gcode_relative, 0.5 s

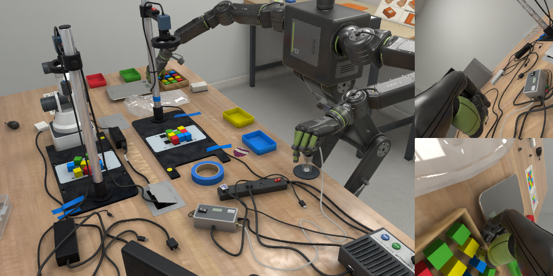R 443 -696 17, -17 -46 -87, 95 17 -27, 16, tips 15 31 124, 21 62 125, 4 62 126, -12 63 122, -28 65 109. L 450 440 206, 53 17 -83, -85 8 -52, 0, tips 21 -44 80, 18 -48 125, 6 -44 74, -10 -40 66, -22 -39 60. Base. Camera 1064 1195 846, -36 -78 -51, -89 44 -5

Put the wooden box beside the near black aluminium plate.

T1 G91 G1 X0.2 Y0.4 Z-0.2 A0.0 B0.0 C0.0 S0.0
T1 M100 (thumb) -0.1 6.4 0.1
T1 M100 (index) 0.0 -4.7 -0.2
T1 M100 (middle) 0.0 -7.9 0.1
T1 M100 (ring) 0.0 -9.2 0.1
T1 M100 (little) 0.2 -8.7 0.1
